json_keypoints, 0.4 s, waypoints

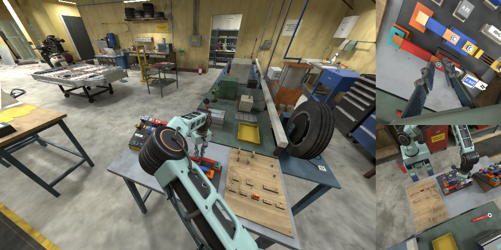R 507 293 87, 0 0 -100, -72 69 0, 22. Base. Camera 1 168 691, 75 30 -59, 37 -93 0
{"arm": {"points": [506.8, 293.4, 207.2, 522.0, 278.8, 87.2, 491.5, 308.0, 87.2]}, "base": [0.0, 0.0, 0.000]}

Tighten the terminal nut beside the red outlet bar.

{"arm": {"points": [506.8, 293.4, 211.2, 527.6, 296.8, 91.2, 485.9, 290.1, 91.2]}, "base": [0.0, 0.1, 0.000]}
